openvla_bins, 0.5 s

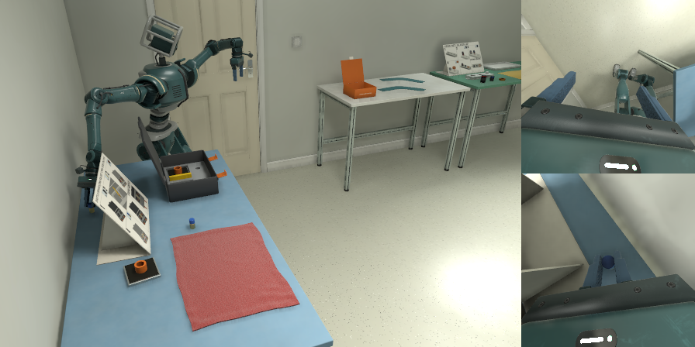R -740 134 1736, -2 98 -20, -100 -1 9, 21. L -141 -614 2539, 3 89 46, -27 45 -85, 110. Base. Camera 945, -3 -89 -46

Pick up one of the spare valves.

117 79 176 128 151 139 4 128 128 128 128 128 128 255 128 128 128
